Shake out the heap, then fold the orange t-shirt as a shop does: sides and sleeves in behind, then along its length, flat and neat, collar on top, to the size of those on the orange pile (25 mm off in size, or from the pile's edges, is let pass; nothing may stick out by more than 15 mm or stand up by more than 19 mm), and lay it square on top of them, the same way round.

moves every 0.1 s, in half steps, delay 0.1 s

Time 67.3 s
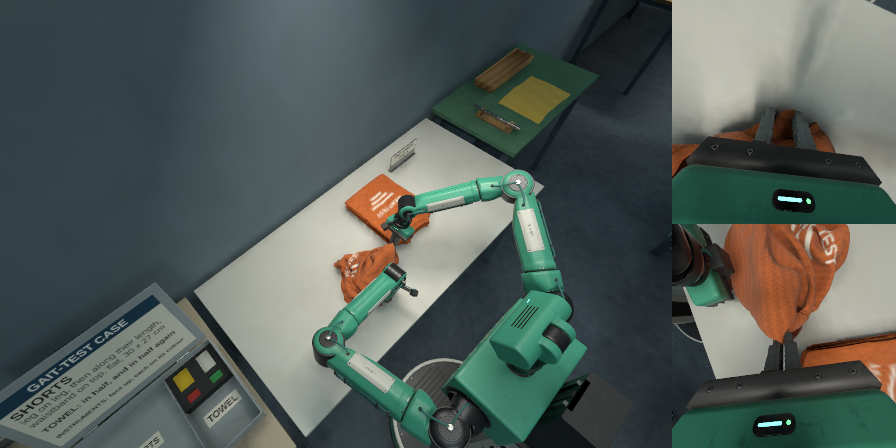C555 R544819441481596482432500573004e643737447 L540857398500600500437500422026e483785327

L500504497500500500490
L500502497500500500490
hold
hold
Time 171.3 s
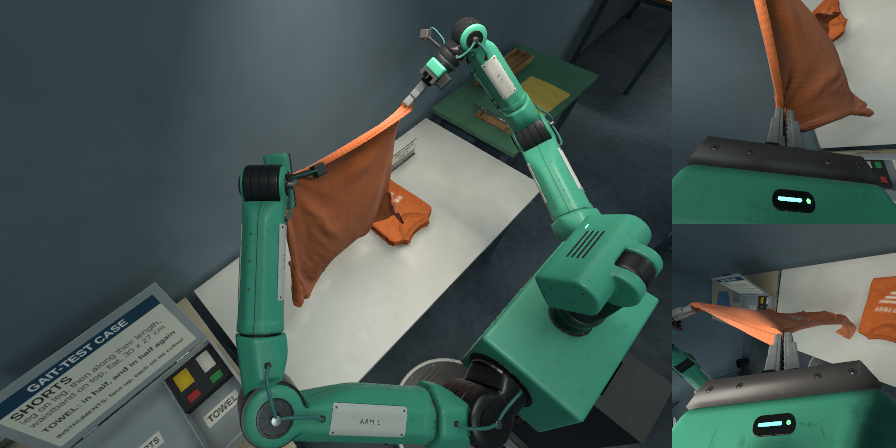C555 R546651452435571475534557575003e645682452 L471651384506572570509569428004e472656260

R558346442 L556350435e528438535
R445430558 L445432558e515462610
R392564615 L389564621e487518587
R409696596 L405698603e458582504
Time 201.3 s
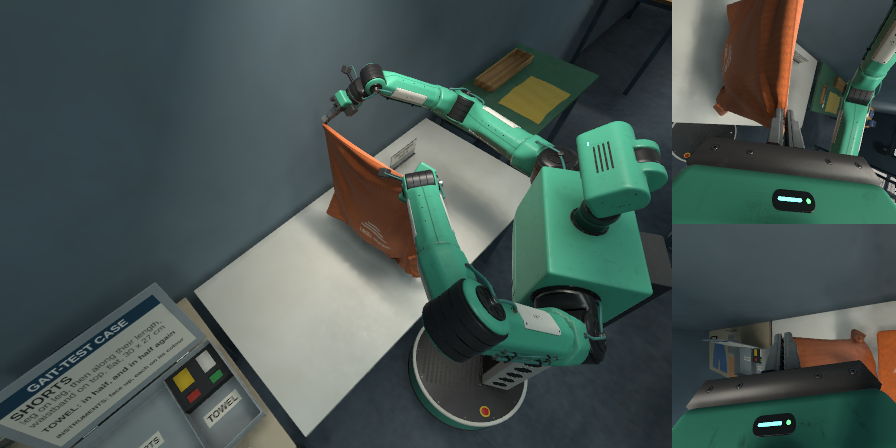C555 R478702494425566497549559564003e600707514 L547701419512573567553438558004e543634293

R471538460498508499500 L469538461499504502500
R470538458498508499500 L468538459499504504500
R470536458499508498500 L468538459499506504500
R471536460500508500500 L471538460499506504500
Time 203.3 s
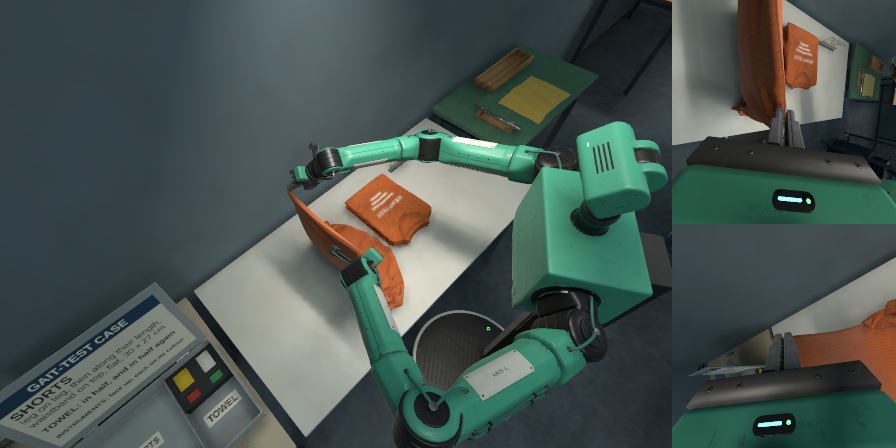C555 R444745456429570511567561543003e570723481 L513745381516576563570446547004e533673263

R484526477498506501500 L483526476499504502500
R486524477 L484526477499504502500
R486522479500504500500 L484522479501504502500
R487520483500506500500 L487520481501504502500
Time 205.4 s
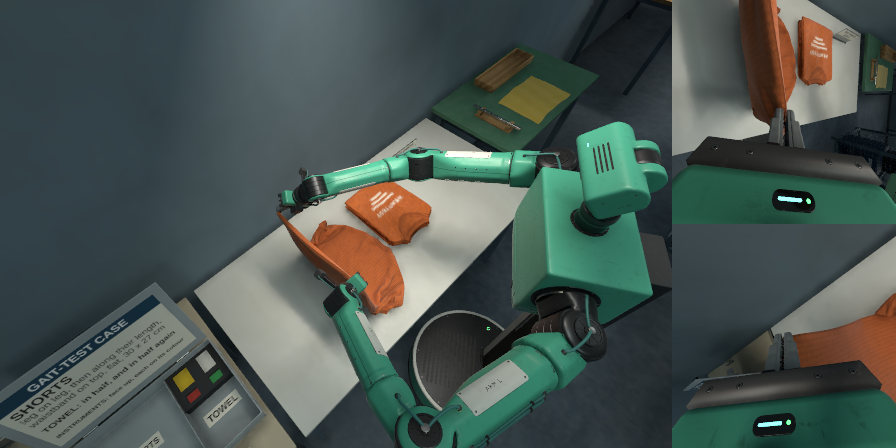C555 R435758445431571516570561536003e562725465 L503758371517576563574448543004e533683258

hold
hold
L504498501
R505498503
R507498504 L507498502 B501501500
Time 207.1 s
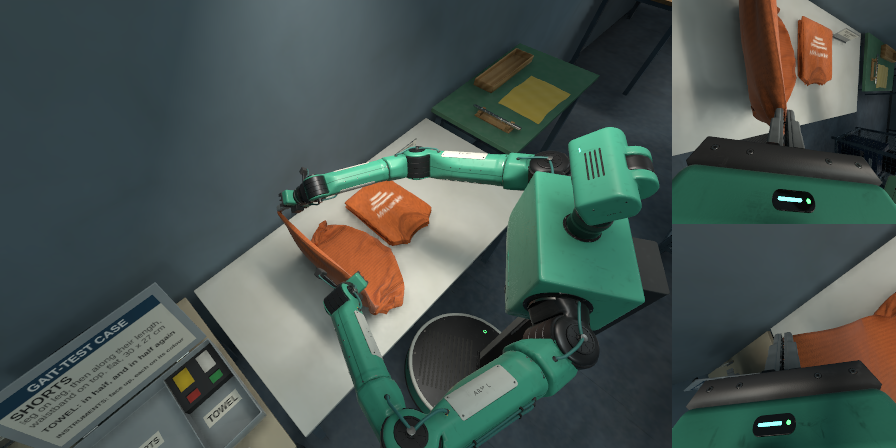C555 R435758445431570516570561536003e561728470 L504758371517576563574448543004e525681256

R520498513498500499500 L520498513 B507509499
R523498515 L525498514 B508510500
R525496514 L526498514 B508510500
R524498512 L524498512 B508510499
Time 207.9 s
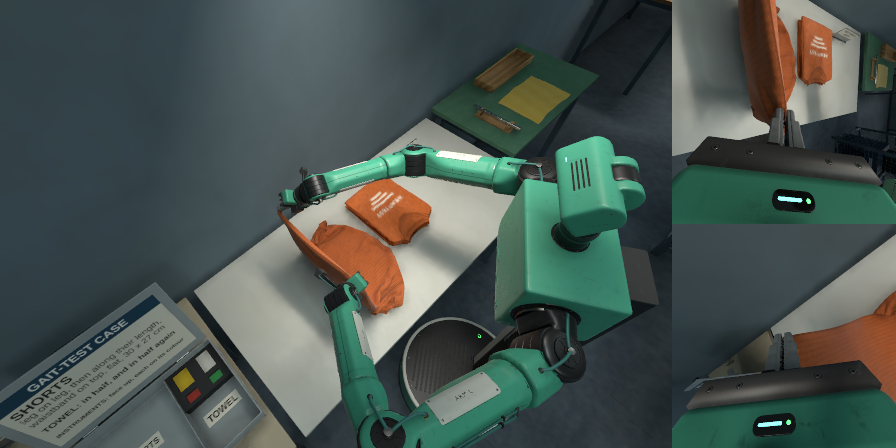C555 R435758446431571515571561535003e559730474 L504758371517576562574448543004e513677255

R527496515 L529496515 B510512499
R527498515 L528500517 B510512499
R528498517 L529500517 B510512500
R528498517500498500500 L530498517 B510513500
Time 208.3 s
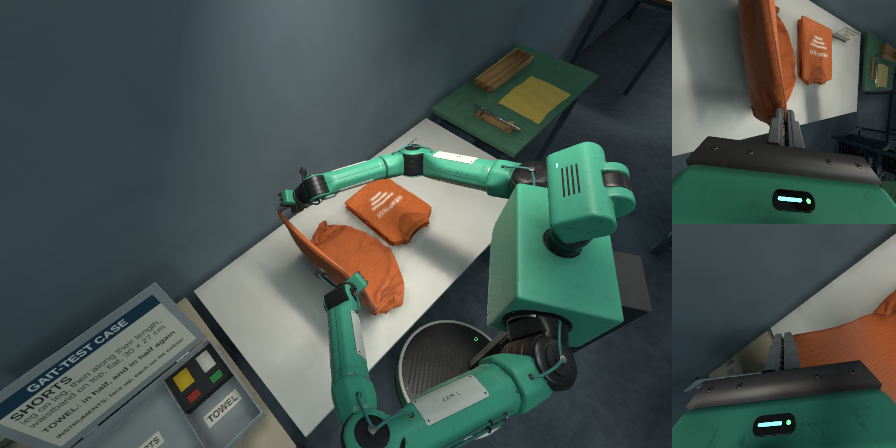C555 R435758446431571515571561535003e558731475 L504758371517576562574448543004e506673255

R530498517 L530498517 B511513499
R530496517 L531498516 B511513499
R528498517 L530498517 B511513500
R530498517 L530498519 B511513499
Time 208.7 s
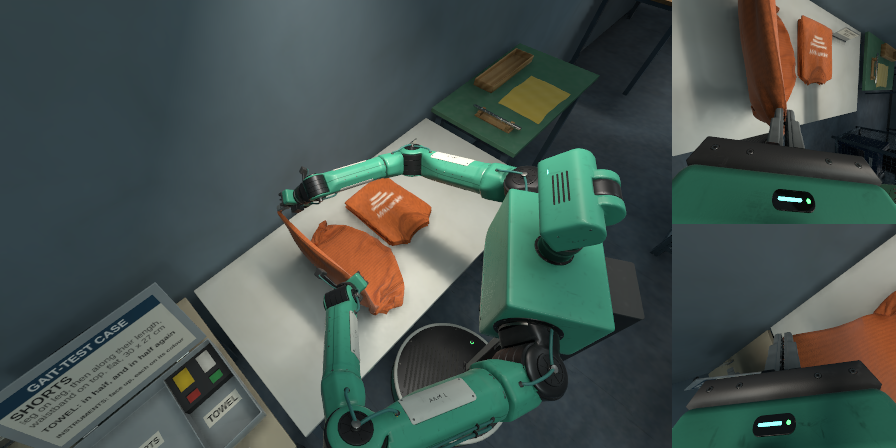C555 R435758446431571515571561536003e558732476 L504758371517576562574448543004e499669256

R529496515 L532498518 B511513499
R530498517 L532498518501498502500 B511513500
R530498517 L531498516 B511513500
R530498517 L531498516 B511513499
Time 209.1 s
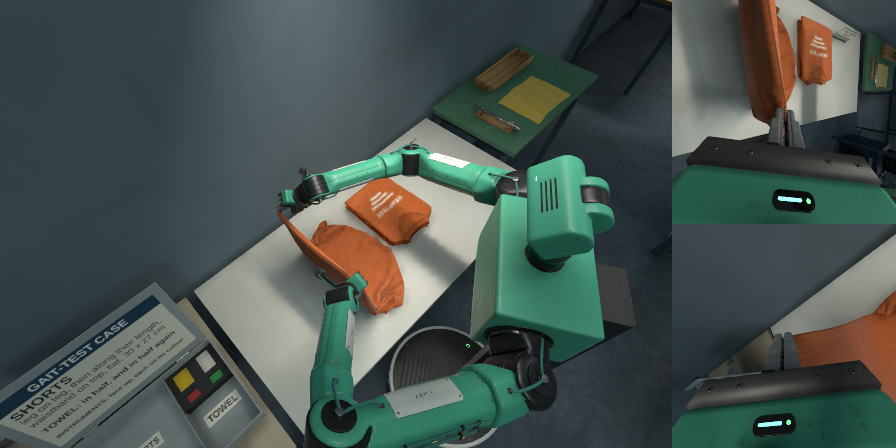C555 R435758445431571515571561536003e557732477 L504758371516576563574449543004e493662261

R529498515 L531498516 B511513499
R528498517 L530498517 B511513499
R527498515 L530498517 B510512499
R529498515 L532498516 B510512500
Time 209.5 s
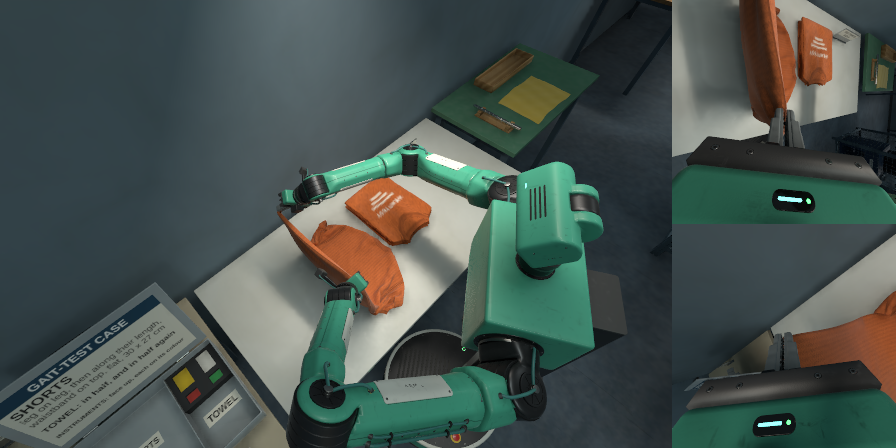C555 R435758446431571515571561535003e557732477 L503758371516576562574449543004e488654268

R530498517 L532498518 B510513500
R527496515 L530498517 B510512499
R525496514 L529500513 B510512499
R525496514500498500500 L529500515 B510512500
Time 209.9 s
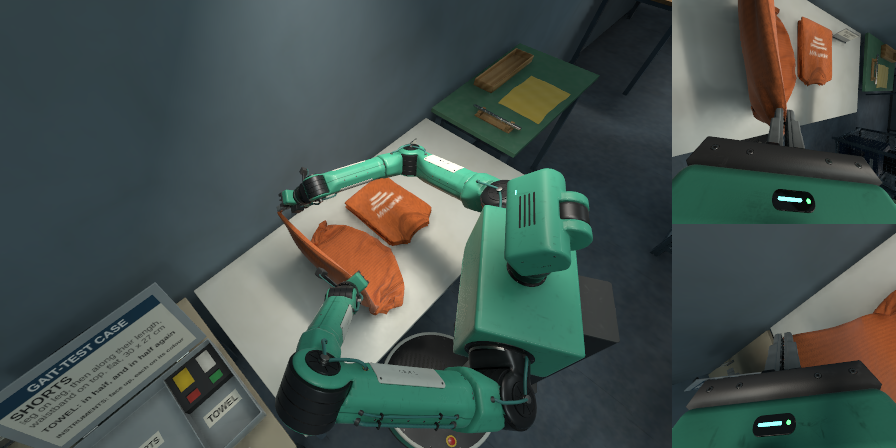C555 R435758446431571515571561535003e557732477 L504758371516576562574449543004e486645277

R525498514e521492515 L529500513 B510511499
R526498511e518492513 L529498513 B510511499
R524498512e518496512 L527498513 B509511500
R524498510 L526498511 B508511500
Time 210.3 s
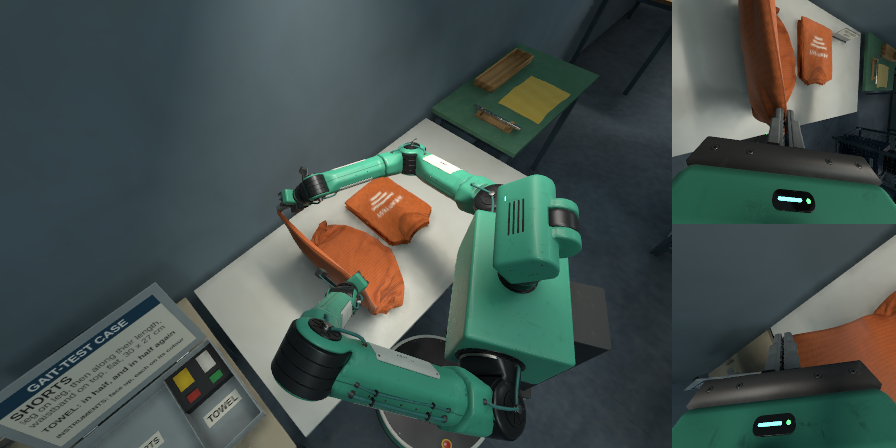C555 R435758446431571515571561536003e557731477 L504758371516577562574449543004e486638286

R522496510 L523498508 B508510499
R521496509 L524498510 B508509499
R519496509 L524500510 B508509500
R520498511 L522500510 B507509500
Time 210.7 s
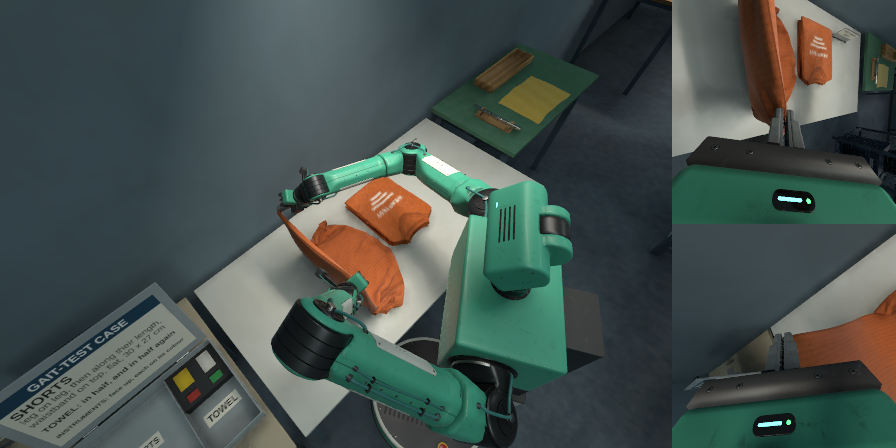C555 R435758445431571515571561536003e557730476 L504758371516576562574449543004e486635292

R519498507 L519498507500500500500 B507508499
R518498505 L520498505 B506507499
R516498506 L519498507 B506507500
R516496506 L517498508 B505507500
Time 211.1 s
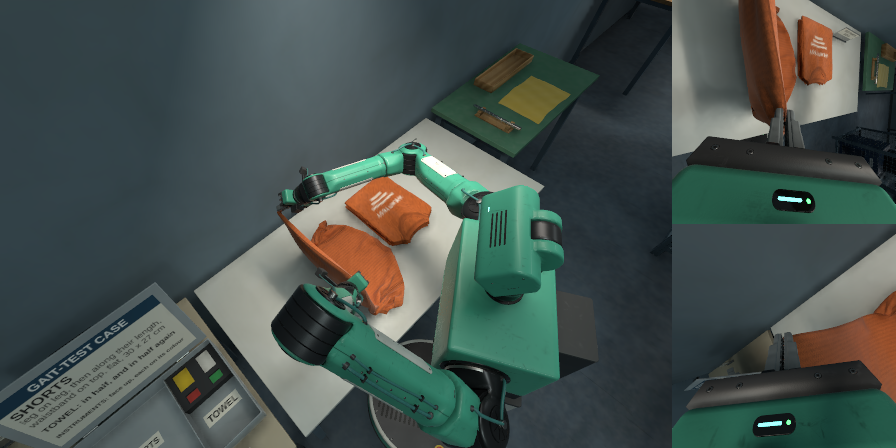C555 R435758446431571515571561535003e558730476 L504758371516577562574449544004e486633296

R514496504 L514498504 B505506500
R511498503 L513500502e507500517 B505505500
R509496504 L511498503e507500517 B504505500
R510496505 L511498503e503502510 B503504499
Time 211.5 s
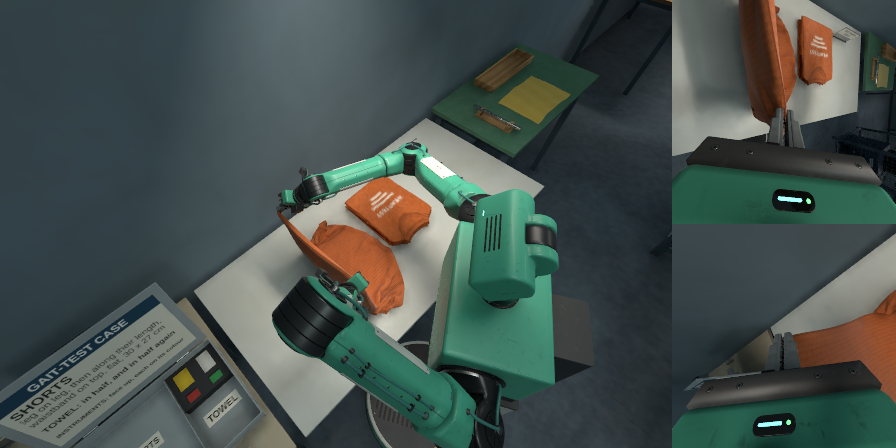C555 R435758445431571515571561536003e558729475 L504758371516577562574449544004e487631298

R511496501 L511498501 B503503499
R508498500 L511498501 B503503500
R506498500 L506498500 B502503500
L504498499
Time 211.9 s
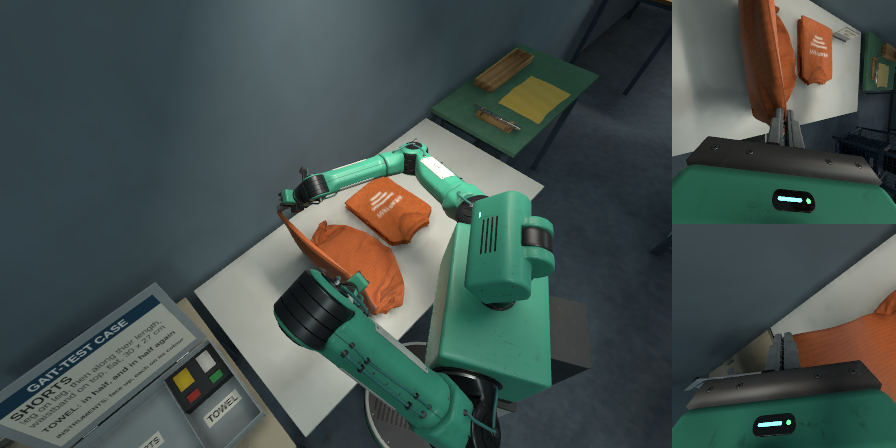C555 R435758445431571515571561535003e558729475 L504758371516577562574449544004e487631299

R503496497
L506498498
hold
hold
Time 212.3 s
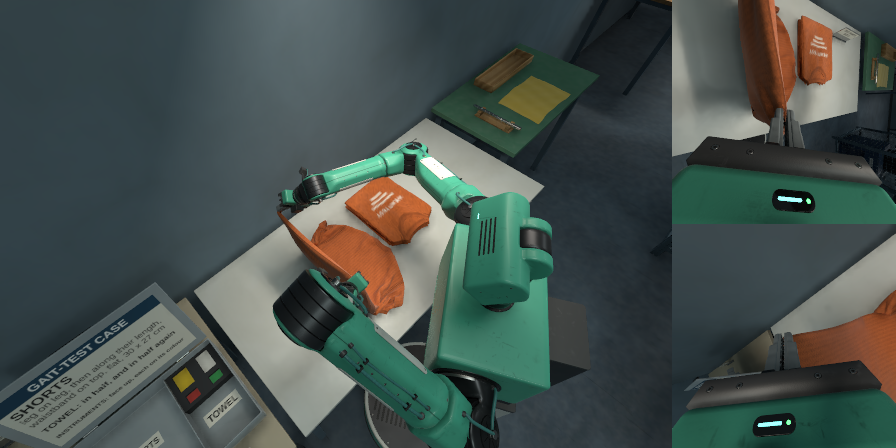C555 R435758445431571515571561535003e558728475 L504758371516577562574449544004e487631300

hold
hold
hold
hold
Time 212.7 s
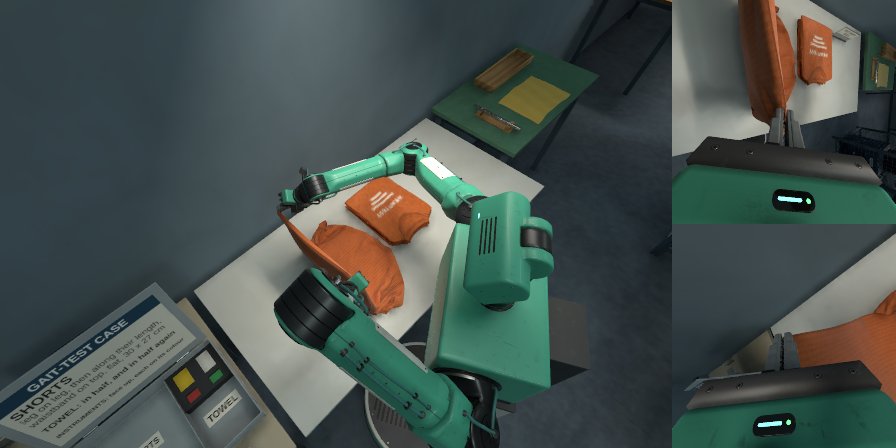C555 R435758445431571515571561535003e558728475 L504758371516577562574449543004e487631300

Re496506499 L503496497e495508489
Le493510483
Re496510499 Le492512479
R501494498e494510500 Le491514478
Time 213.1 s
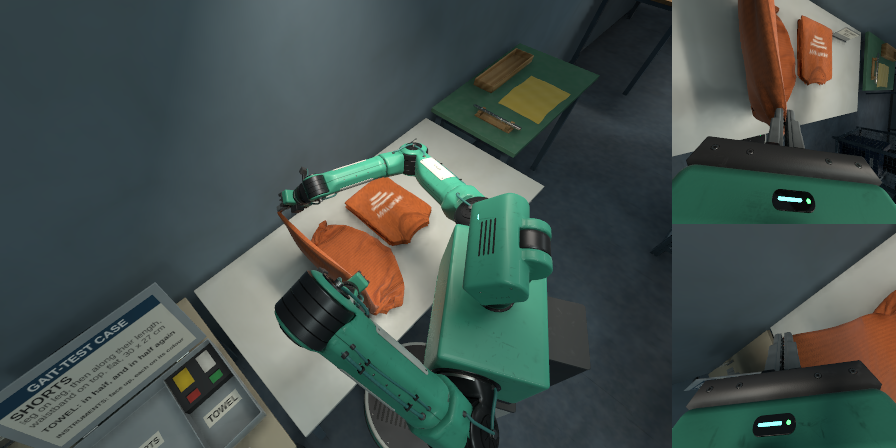C555 R435758446431571515571561535003e558730475 L504758371516577562574449543004e487631298

Re494514500 Le492518473
Re494516500 Le491520469
R501496498e492518500 Le490522465
Re492520500 Le489524462
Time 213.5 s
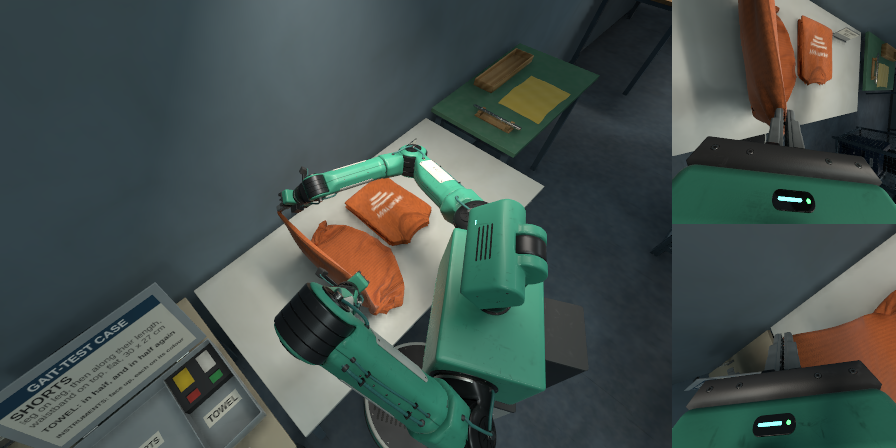C555 R435758446431571515571561535003e557733475 L504758371516577562574449543004e487634292

Re492520500 Le488528460
Re492522500 Le485532456
Re489526499 L501496498e484536453
Re489526499 Le484540451
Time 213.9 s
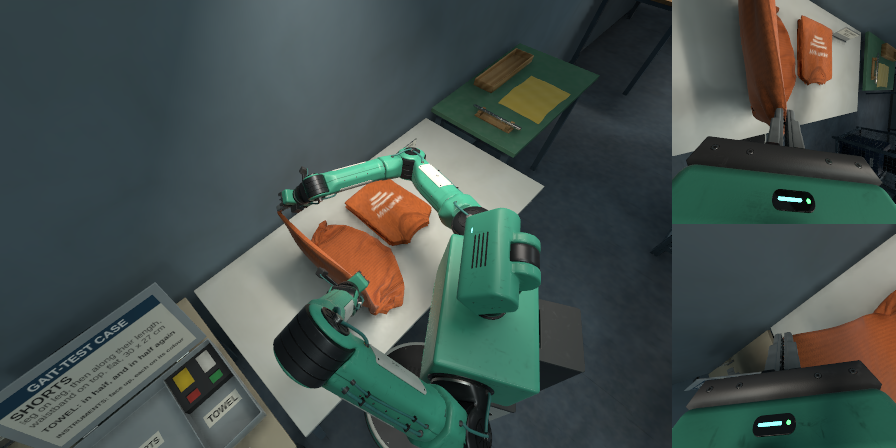C555 R435758446431571515571561535003e556738476 L504758371517577562574449543004e486640284

Re489524499 Le484542451
Re489524499 Le484546453
Re487526500 Le482548453
R499496496e487526498 Le483548455
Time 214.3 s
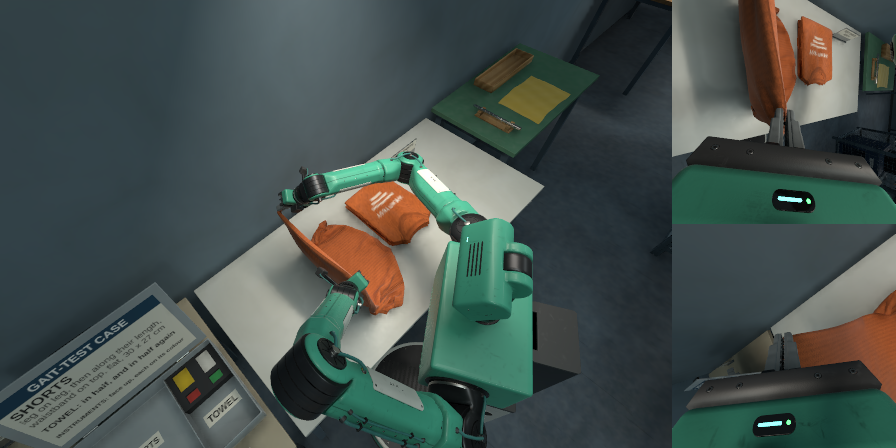C555 R435758446431571515571561536003e555743476 L504757371516577562574449543004e485648274

Re487526498 L503498497500500500500e486548458
Re487526500 Le486550460
Re487526500 Le486552460
Re487526498 Le487552464
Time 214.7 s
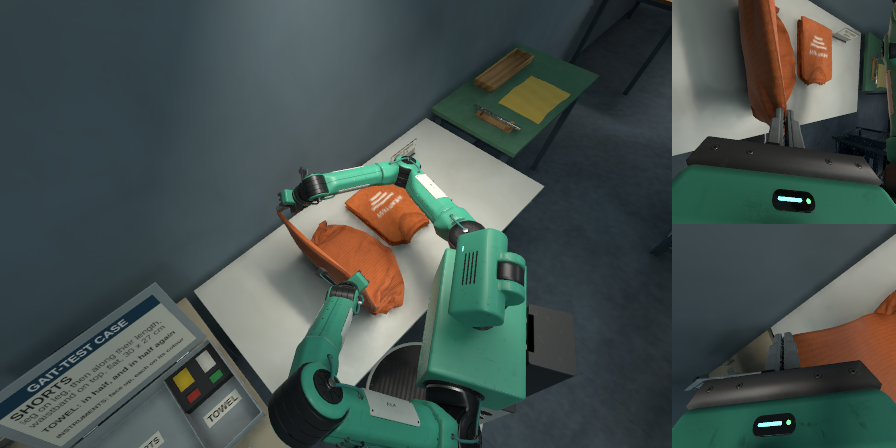C555 R435758445431571515571561536003e553749476 L504757371516577562574449543004e483657266

Re487528498 Le488552466
Re487526498 Le491550469
Re487526498 L501498498e492550471
Re486526496 Le492550473
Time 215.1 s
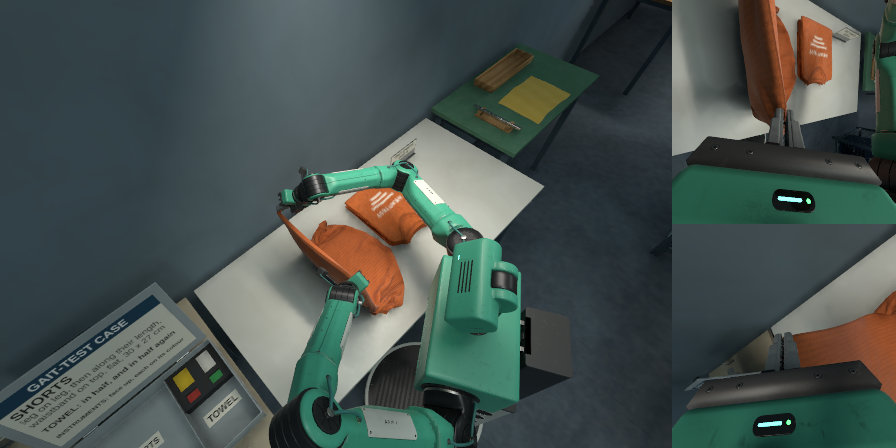C555 R435758445431571515571561536003e550754476 L504757371516577562574449543004e483667259

R501498498e486526496 Le495548476
Re484526496 Le496548478
Re484524496 Le496548480
Re484524496 Le496548480
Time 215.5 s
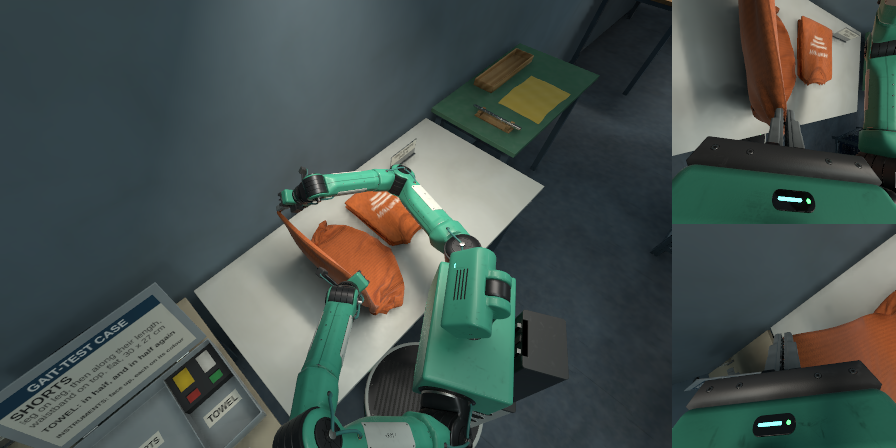C555 R435758445431571515571561536003e548760475 L504758371517577562574449543004e483676254

R501498498e484526494 Le497548482
Re484524494 L503498497e497546484
Re486520496 Le499540488
R501498498e488518495 Le499532490
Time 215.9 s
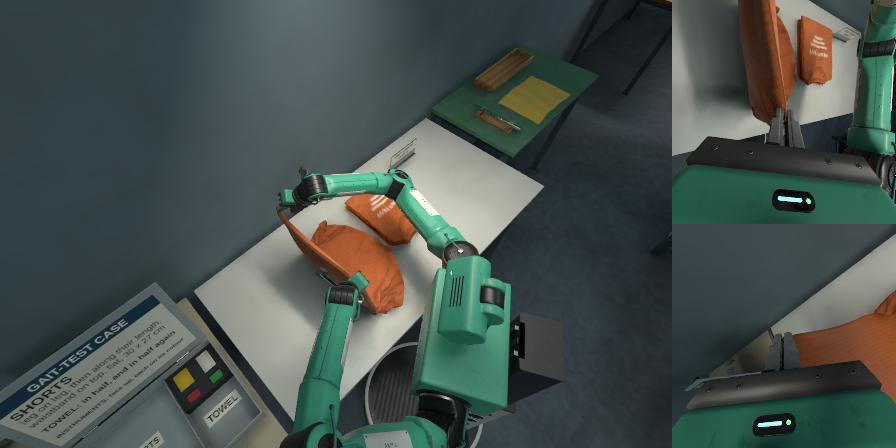C555 R435758445431571515571561536003e545765475 L504758371517577562574449543004e484685250

Re488514495 Le498528492
Re490512495 Le496524495
Re491512496 Le497522497
hold
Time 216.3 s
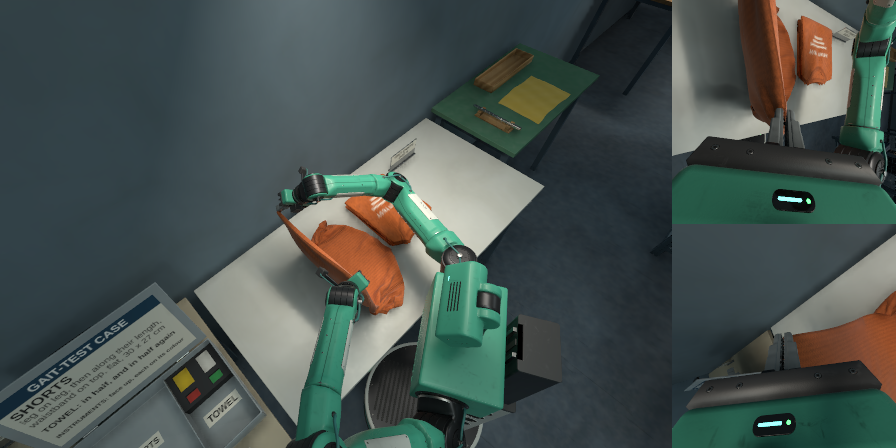C555 R435758445431571515571561536003e544767474 L504757371517577562574449543004e484690249

R501498498e493508496 Le497516497
L503500497
hold
hold
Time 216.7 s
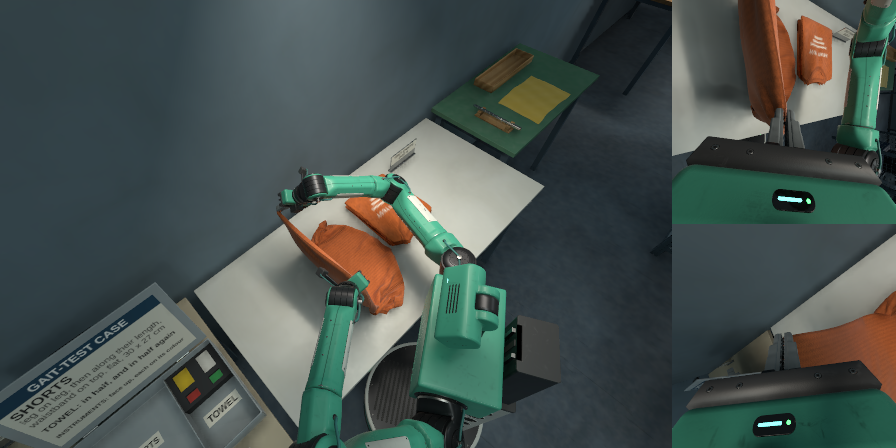C555 R435758445431571515571561536003e543768474 L504758371517577562574449543004e485691248

hold
hold
hold
B503504500
B510514499
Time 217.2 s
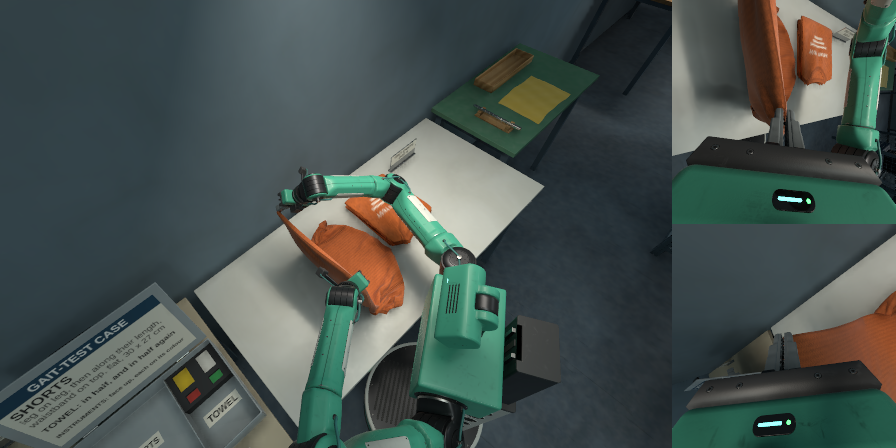C555 R435758445431571515571561536003e543768473 L504758371516577562574449543004e484691248

B518525498
B522530498
B520527499
L506498500500500500500 B513518500
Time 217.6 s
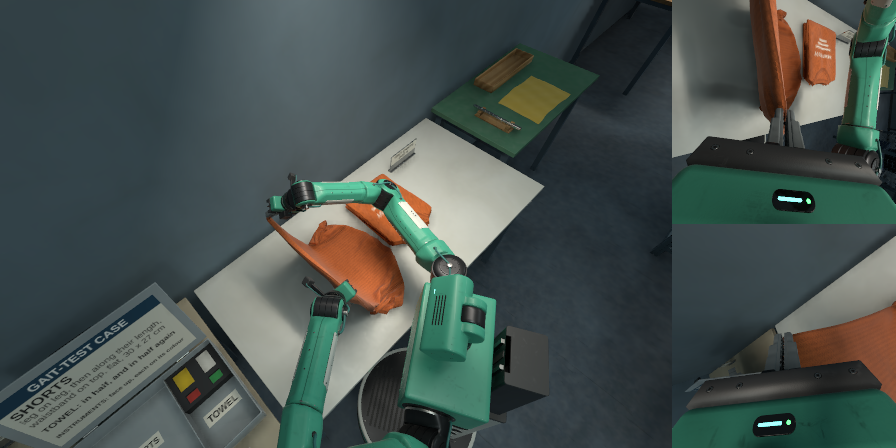C555 R422759436432571515571560536003e532768465 L491758361517576562574448543004e472692239

hold
L517496508
hold
hold
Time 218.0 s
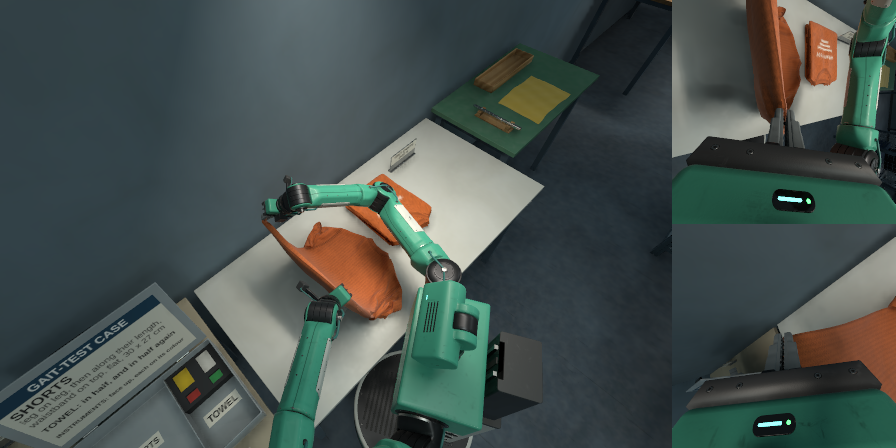C555 R424758437431571515571561535003e531768464 L492757362516577562575449543004e471691238

hold
hold
hold
hold
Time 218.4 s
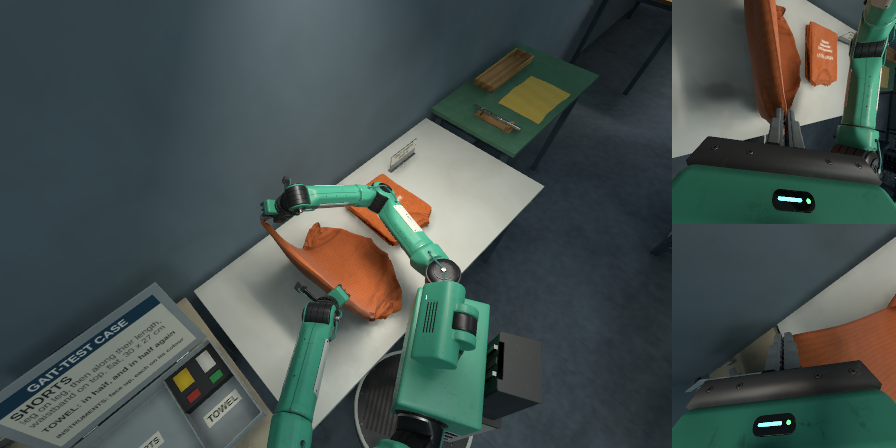C555 R422758435431571515571561536003e530768464 L490758361517577562574449543004e471691238

hold
hold
hold
R501500496
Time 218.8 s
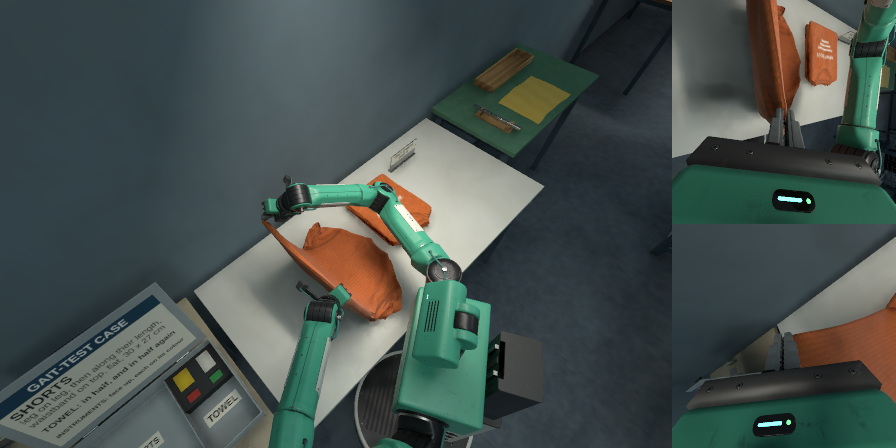C555 R422758436431571515571561535003e531768464 L491758361517577562574449543004e471691238

R501500496 L500500494
R498502494500502500500 L498504492499502502500
R495506491498502501500 L495510491
R492512488498502501500 L495512489497502503500
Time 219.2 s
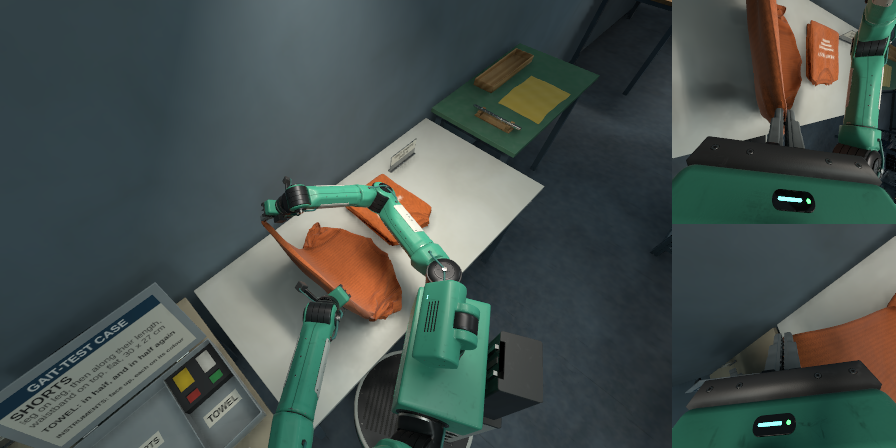C555 R422760435432571515571561534003e530769463 L490759360517577561575450543004e470692238

R492514486498504501500 L494514487497504505500
R492516486 L492518486498504507500
R491518484498504499500 L489520484495504506500
R489522483498504499500 L487522483493504506500
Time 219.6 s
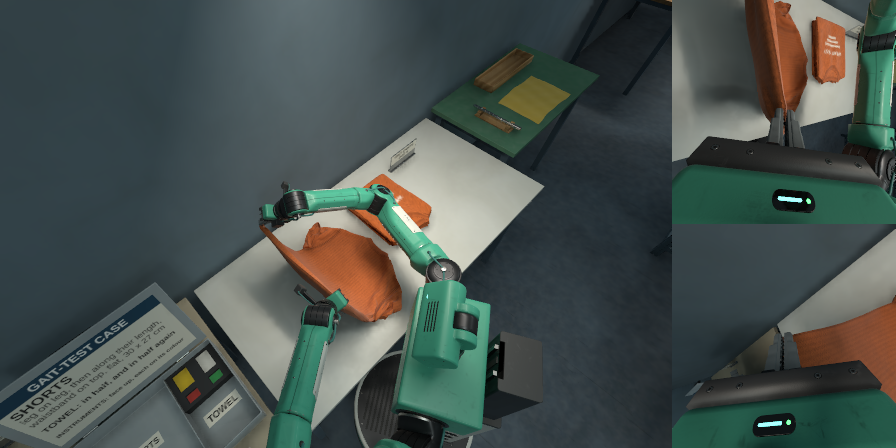C555 R419764432432572516572561531003e528771462 L488763358515579559578454542004e469693237

R484526482496504499500 L484526482496504507500
R484528480496506499500 L486528479496504507500
R485528477496506501500 L486530479494504508500
R482532476496506501500 L483534478493506511500
